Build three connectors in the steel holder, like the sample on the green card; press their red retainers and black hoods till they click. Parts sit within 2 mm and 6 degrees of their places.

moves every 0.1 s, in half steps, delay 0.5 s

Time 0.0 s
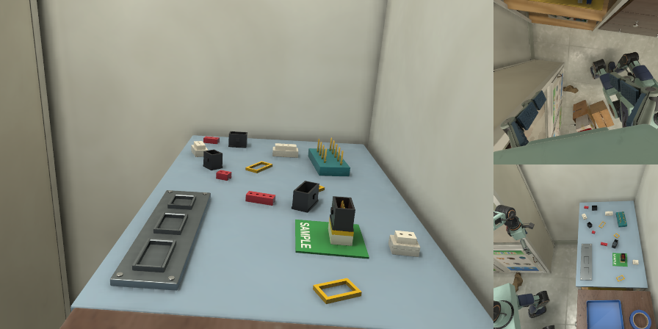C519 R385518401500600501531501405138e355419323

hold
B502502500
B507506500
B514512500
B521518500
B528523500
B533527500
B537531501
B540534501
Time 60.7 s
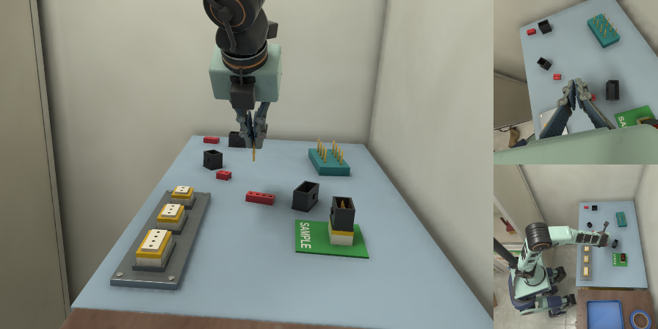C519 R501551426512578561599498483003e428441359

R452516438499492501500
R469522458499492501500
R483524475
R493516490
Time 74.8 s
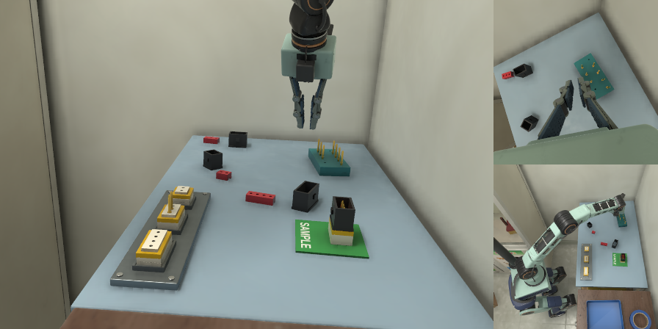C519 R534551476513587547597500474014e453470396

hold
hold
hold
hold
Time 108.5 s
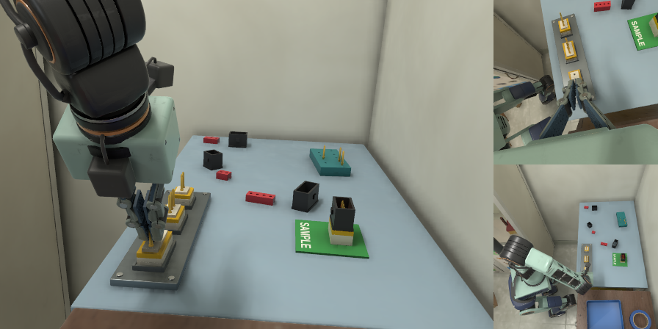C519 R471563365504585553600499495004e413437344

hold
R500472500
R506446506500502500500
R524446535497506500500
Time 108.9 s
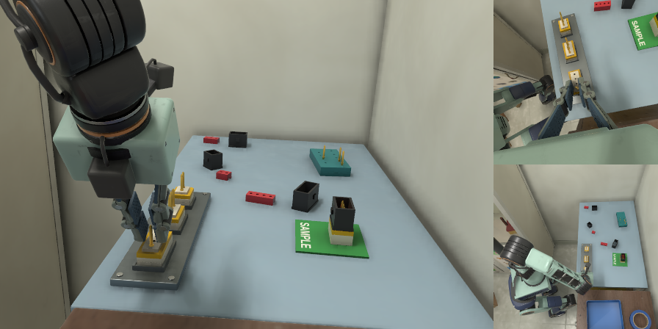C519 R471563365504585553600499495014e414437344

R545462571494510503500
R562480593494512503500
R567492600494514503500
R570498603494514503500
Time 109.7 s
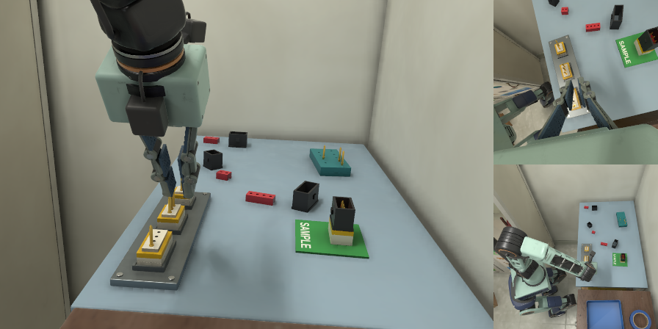C519 R480552378506587550599500488014e409435352

R570500606494514500500
R570500606494514500500
R571502604494514500500
R571502602494514500500
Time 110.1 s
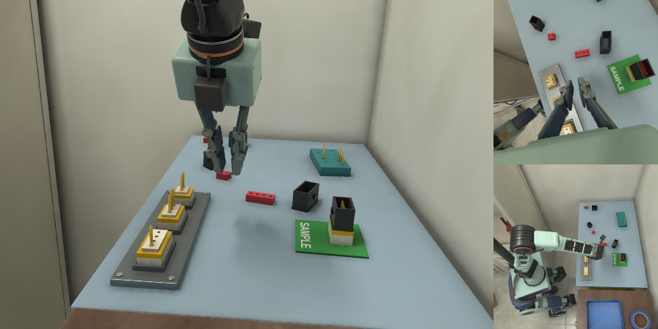C519 R495552401509589545598501478014e419437356

R571502602494512500500
R570502603494512500500
R570502603494514500500
R570504600494514500500
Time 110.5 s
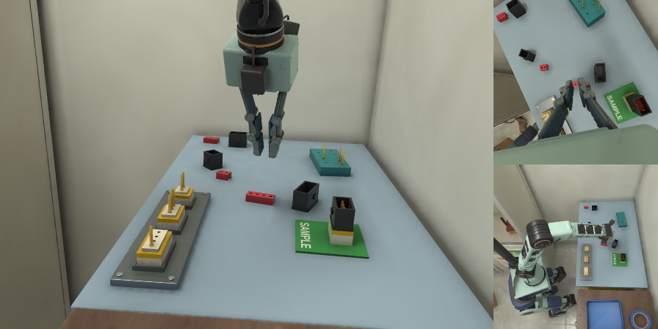C519 R510551424512591540595502469014e432443365

R568506599496514499500
R558514583496514499500
R547518569496514499500
R531524545496512499500
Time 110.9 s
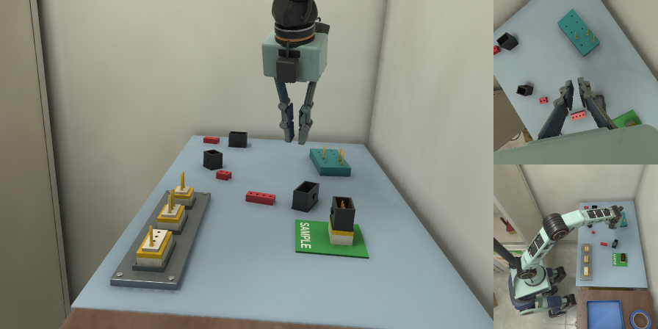C519 R525551447513593534592502460014e445455381

R518526524496508499500
R510514510
R504508504
hold
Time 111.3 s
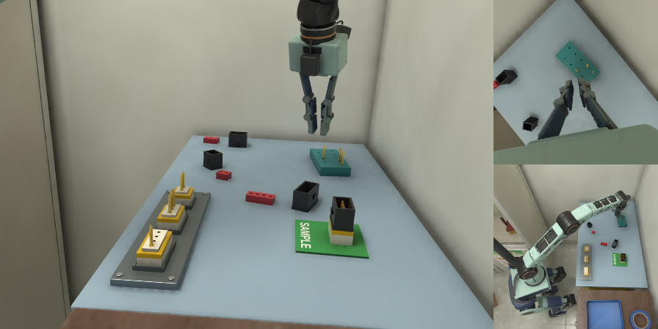C519 R538552467515595529587501451014e455474399

hold
R503514497
R503526497500502500500
R501530499
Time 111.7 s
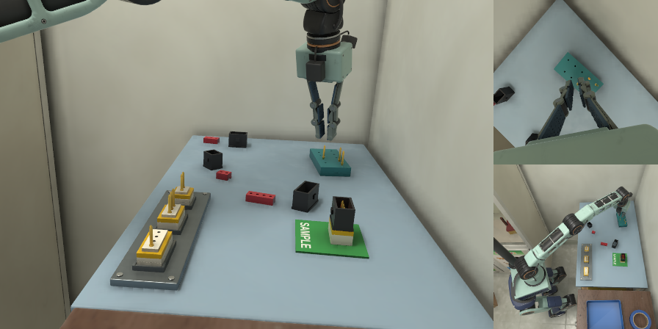C519 R542557474516595525584500446014e458489407

R501524501
R500520500
R501516499
hold
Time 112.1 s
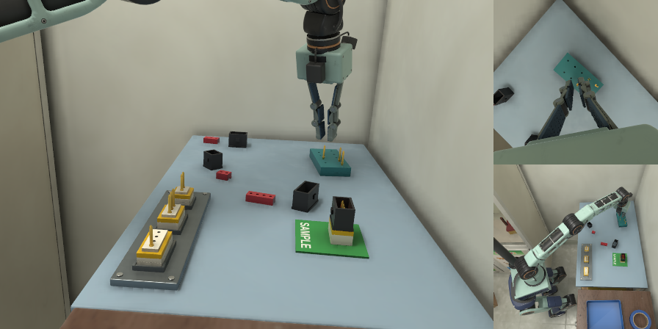C519 R543558474517595525584499446014e458488407

R500502500
R500500500500500500486
hold
hold
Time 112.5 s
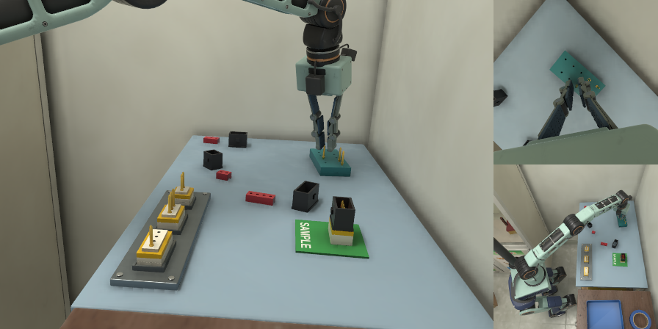C519 R543564474517595525583499445014e459490407

hold
R500500500
hold
hold
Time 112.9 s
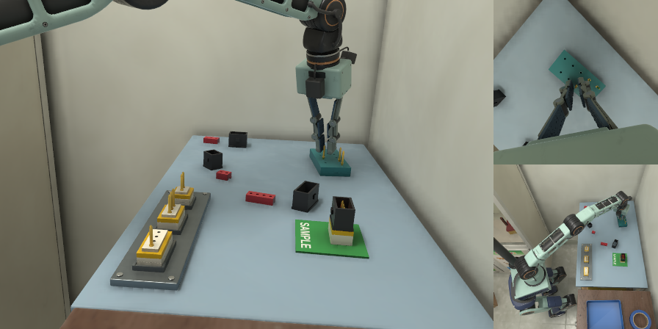C519 R543565474517595525583499445011e459490407

hold
R499478499500498500500
R496458493500496500500
R480446472500492500500
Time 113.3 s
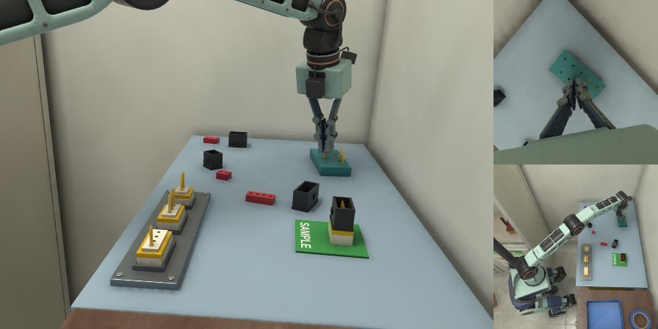C519 R543565474517595525583500445003e459490407

R462454445501488501500
R445464420501486501500
R433480403499486501500
R428494397497488503500
R426500398497488503500
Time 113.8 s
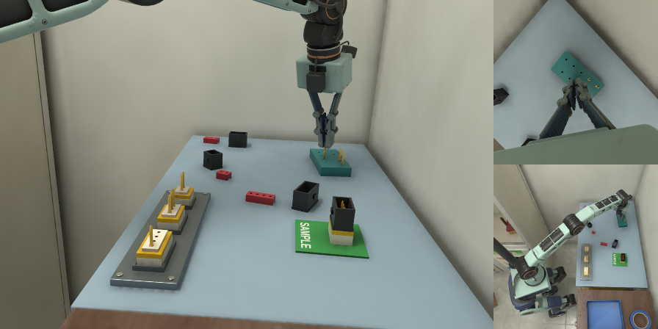C519 R543560473517595525584499446003e458488406

R428504400499486504500
R428502397499486504500
R429502398499486504500
R429502398499486501500e442456451
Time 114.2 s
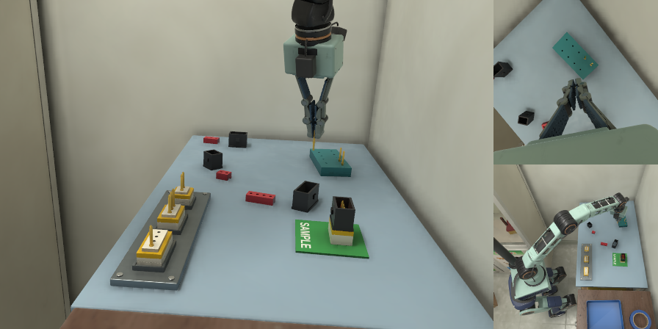C519 R533553458515595527589499454003e450464392

R430502400499488501500
R428500397497488503500
R429500398499486504500
R430502400500486503500
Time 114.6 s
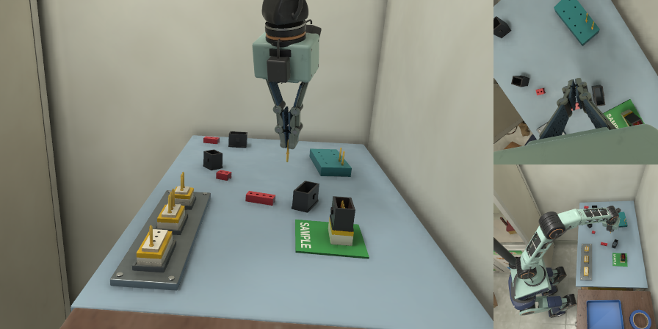C519 R517552436513595528593499463003e438449377

R430502400500486503500
R430500400497486503500
R430500400497486503500
R432502404500488503500
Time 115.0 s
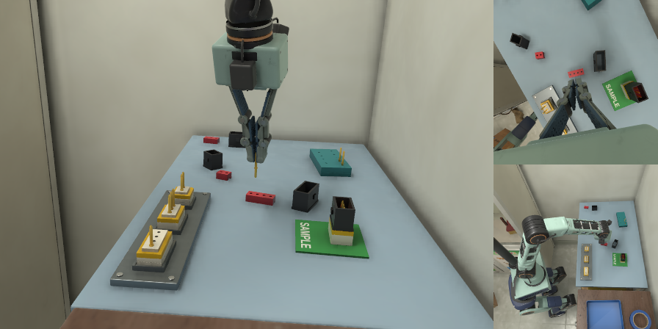C519 R502553413511595529596498471003e425440367

R440506415500488503500
R453508431499486501500
R467512451499488501500
R480514469499492501500
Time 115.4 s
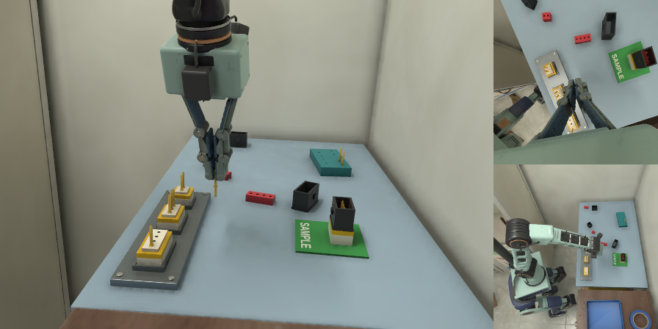C519 R487553391507595529598498481003e411435361

R490510484
R497504494499498501500
hold
hold
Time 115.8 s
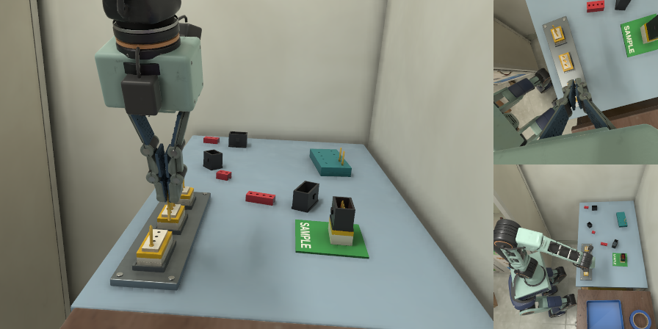C519 R474554373505595530600498491003e402433359

R501506501
R501512501500498500500
R500514500
R500512500
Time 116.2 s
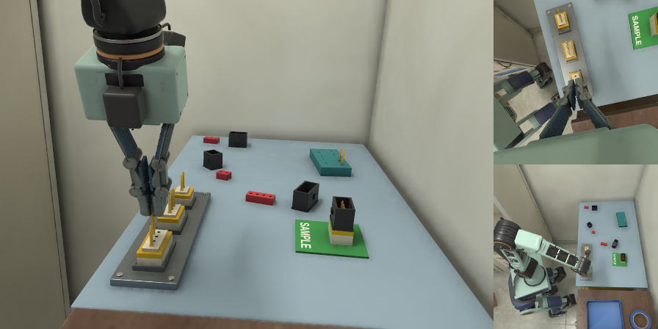C519 R471556369503596529600499495003e403433358

R500512500
R500516500
R500516500
R500516500
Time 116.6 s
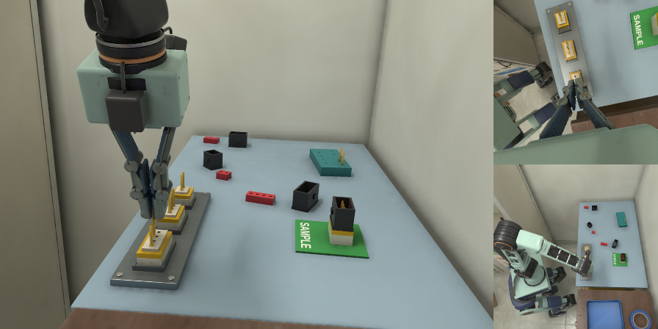C519 R472557369502596529600499495003e404433358

hold
R500504500
hold
hold
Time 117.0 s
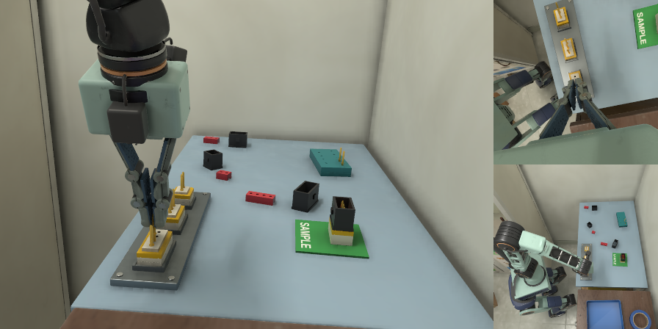C519 R472560369502596529600499496003e406434357

R500502500500500500510
R500502500500500500508
hold
hold
hold
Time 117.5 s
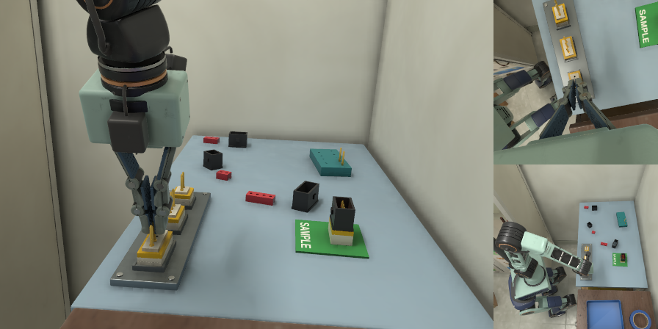C519 R472562369502596529600499496002e408434357

hold
hold
hold
R500476500
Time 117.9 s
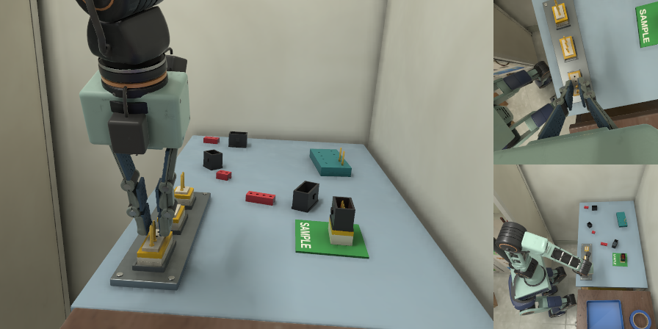C519 R472562369502596529600499496014e408434357

R506454506500502500500
R526452531503504500500
R550464561506506500500
R565480582506506500500
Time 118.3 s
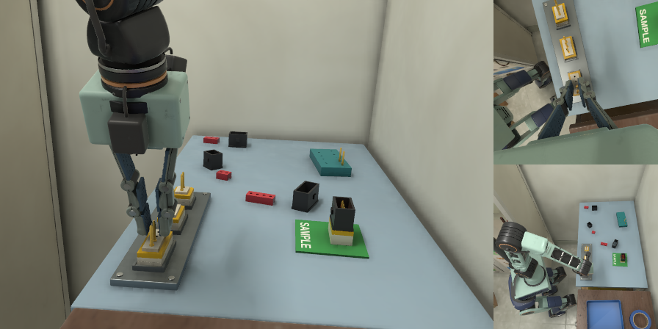C519 R472562369502596529600499496014e408434357

R574490593507506499500
R579496599508506497500
R577500599508506497500
R578500600508508497500
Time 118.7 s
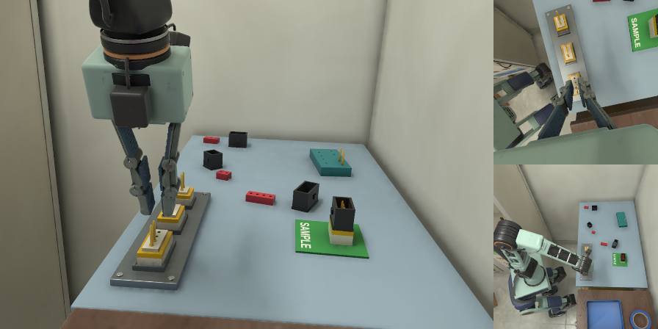C519 R474555372503595530600499494014e404433358

R578500597507508499500
R578500597507506496500
R579500599507506496500
R578500597508508497500
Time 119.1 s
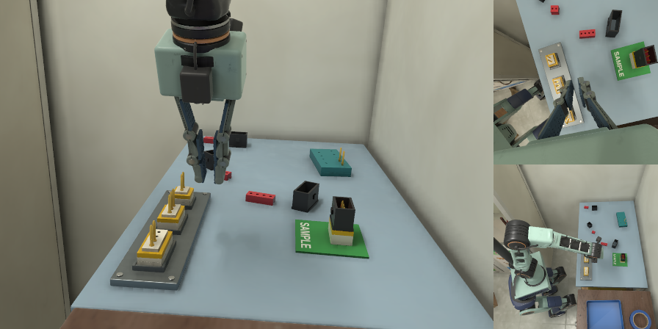C519 R489552391504594534599499490014e414436359

R579500599508508497500
R581500600507508496500
R581500600507508496500
R581502600508508497500
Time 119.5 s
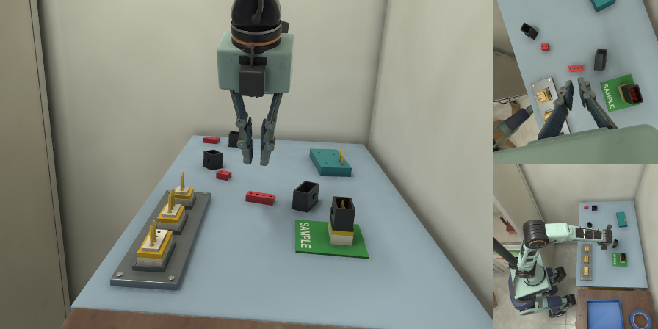C519 R506551413507592538599499485014e429442363

R579502596508508497500
R579502596507508496500
R577506593508506494500
R565512582508506494500
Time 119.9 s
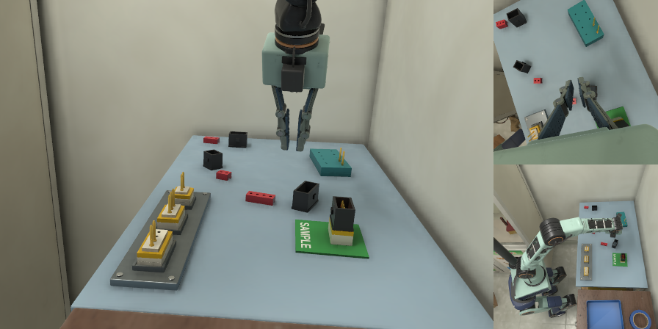C519 R522551434509590542598499480014e443451372

R552518561507508496500
R537522542507508496500
R521524524506506497500
R511514508
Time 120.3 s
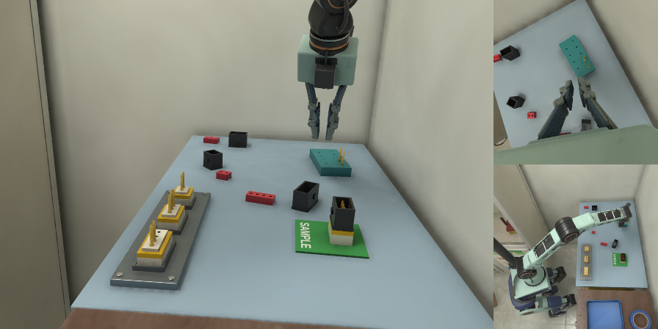C519 R539551455512588546597500475014e455466384

hold
R501500499501500499500
hold
hold
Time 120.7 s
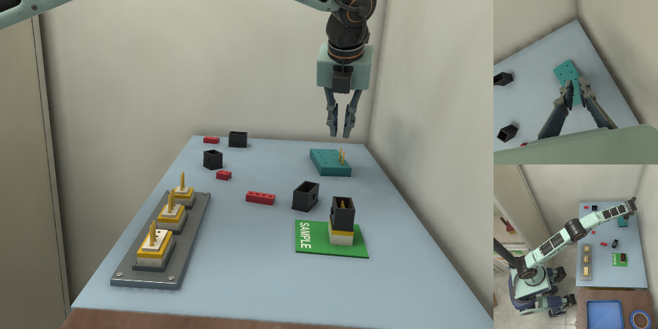C519 R550555470516586549595500470014e462482393

R500514500
R501526499
R501532499
R501526499
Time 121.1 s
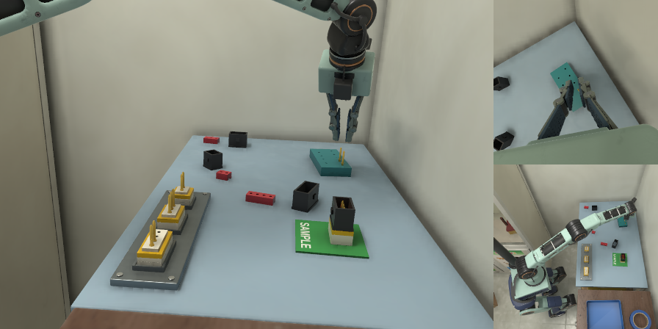C519 R551557471517585551595499469014e463484393

R500520500
R500514500
hold
hold
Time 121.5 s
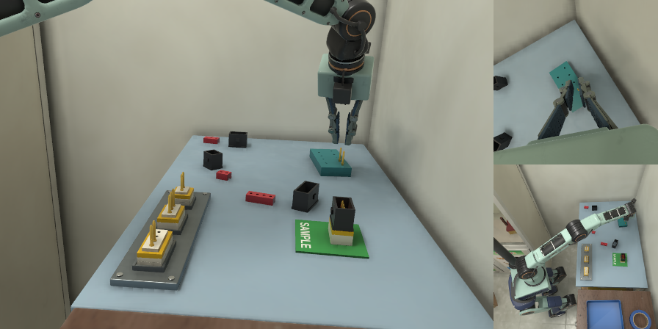C519 R551559471517584551595499469014e463485393

hold
R500500500500500500486
hold
hold
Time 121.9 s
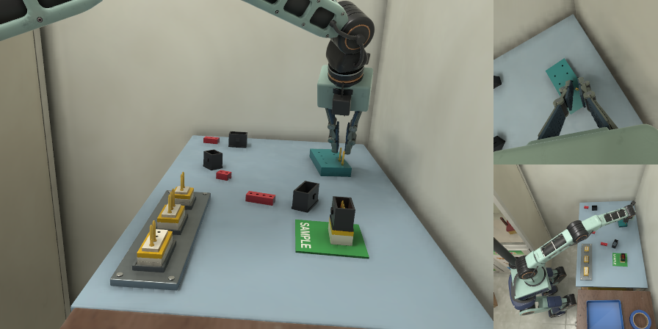C519 R551564471517584551595499469014e464486393

hold
hold
hold
hold
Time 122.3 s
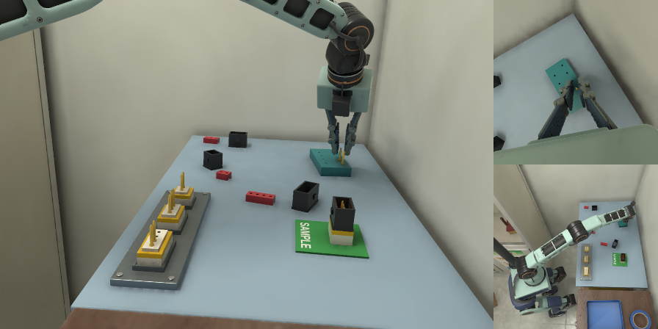C519 R551564471517584551595499469009e464486393

hold
R499478499500498500500
R496458493
R477446472500496500500
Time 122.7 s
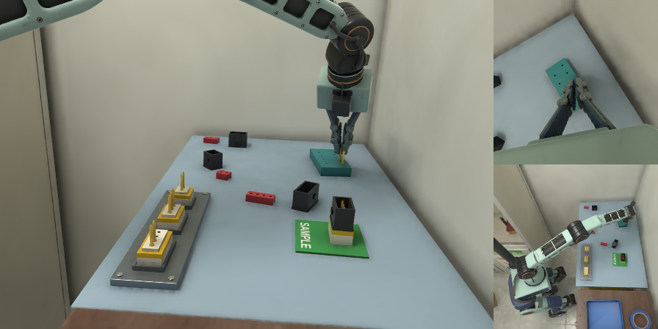C519 R551564471517584551595499469002e464486393

R457454446500494500500
R439466425500492500500
R428482411500492503500
R422494405500492503500
R421498404500492503500e448430436
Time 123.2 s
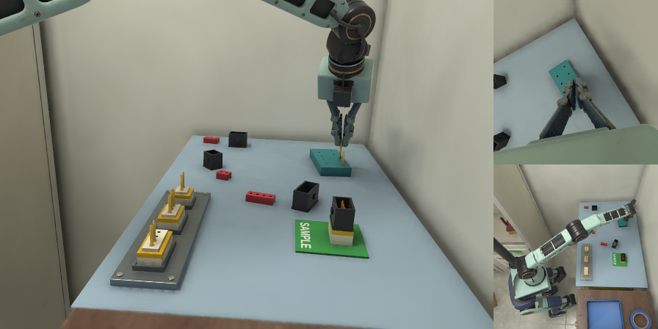C519 R550558469517584551595499470002e463484393

R422500405499492501500e446442444
R423500407497494503500
R422500403499494504500
R422500405500492503500
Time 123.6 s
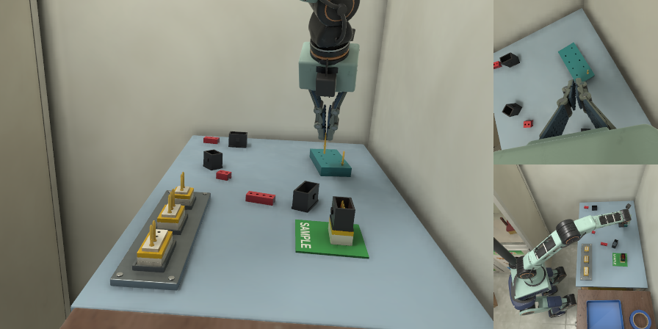C519 R537552452515584552597498475002e455465379

R423502407500492503500
R422500405499492501500
R425500405499492501500
R423500407500492503500
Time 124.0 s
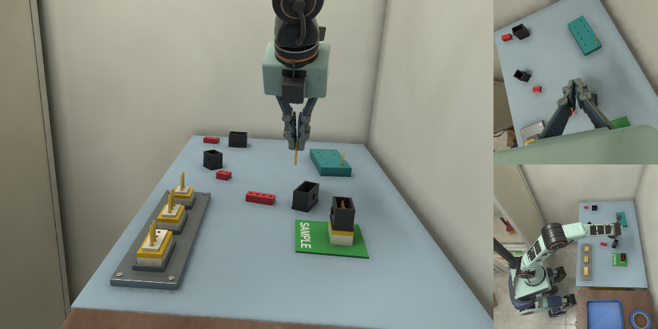C519 R520552432513584552598498479002e443451365

R423500404500492503500
R423500407500492503500
R425500408500492503500
R428502408499492501500
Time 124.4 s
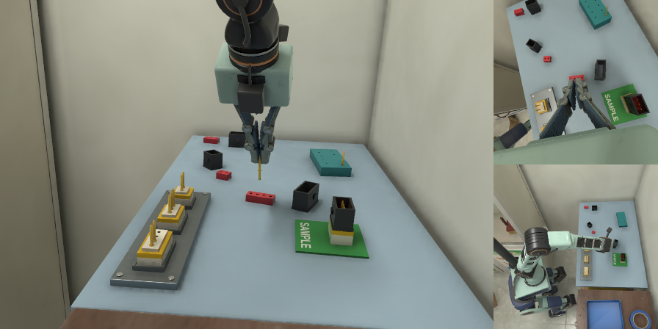C519 R503552411511584552599498484002e429442355

R438504421499492501500
R450508436500492503500
R465512456500494503500
R477514469499496501500
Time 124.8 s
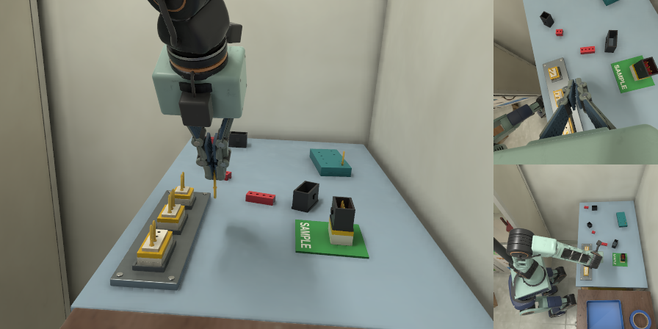C519 R487553390508585553599498489002e416437351

R489510486
hold
hold
hold
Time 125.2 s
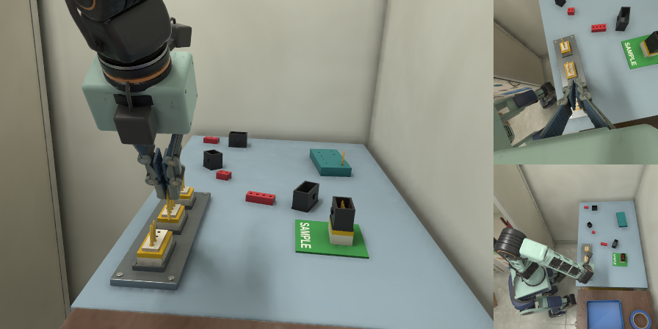C519 R474554374505585553600498494002e408435351

hold
R501504501
R500510500
R500514500
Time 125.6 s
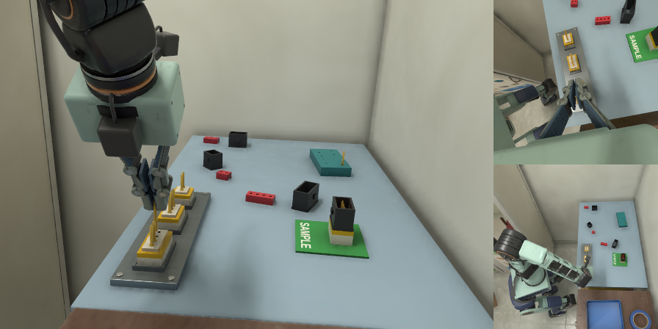C519 R472556372504585552600499495002e408435350

R501512499
R500512500
R500516500
R500518500
R501516499
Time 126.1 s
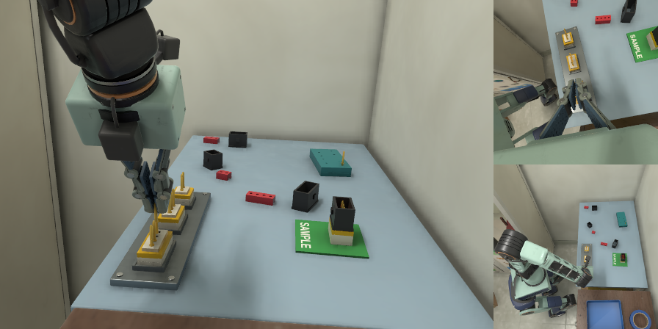C519 R472557372504585553600499495002e408435349

hold
R500502500
hold
hold
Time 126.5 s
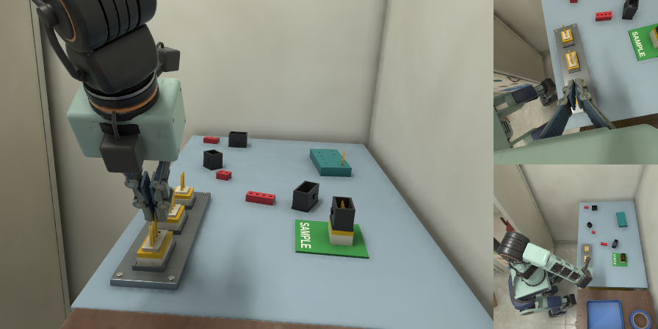C519 R472560372504585553600499495002e411436348

R500502500500500500510
R500502500500500500508
hold
hold
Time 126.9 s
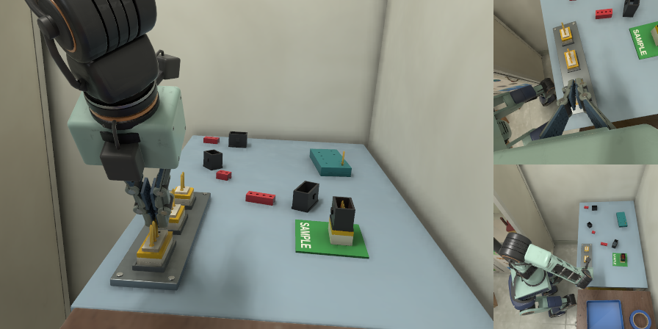C519 R472562372504585553600499495002e412436347

hold
hold
R501476501
R506454506
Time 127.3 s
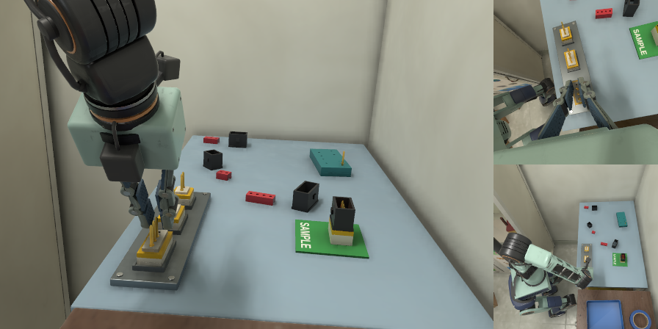C519 R472562372504585552600499495014e412437347

R524452530500504500500
R550464558499506501500
R567480575499506501500
R574492582499506501500
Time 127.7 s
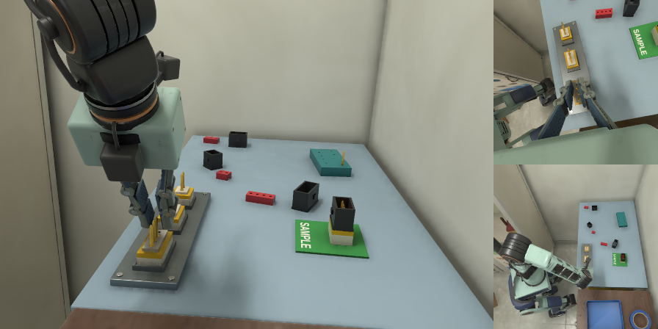C519 R472562372504585553600499495014e412437347

R575498586499506499500
R577498590499506499500
R578500589499508499500
R581500589499508499500
